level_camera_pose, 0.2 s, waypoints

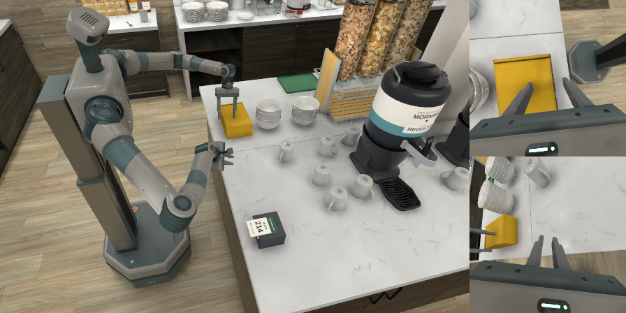R -21 1003 993, 39 74 55, -5 61 -79, 22. L -47 1012 1357, -3 93 -36, -96 -12 -24, 79. Base. Camera 1110, 0 70 71, 100 0 0
R495751498539574555495561421022 L488753589497593464404488476079 B500500500

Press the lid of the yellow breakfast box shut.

R495752480537568563489571431025 L488753589497593464404488477079
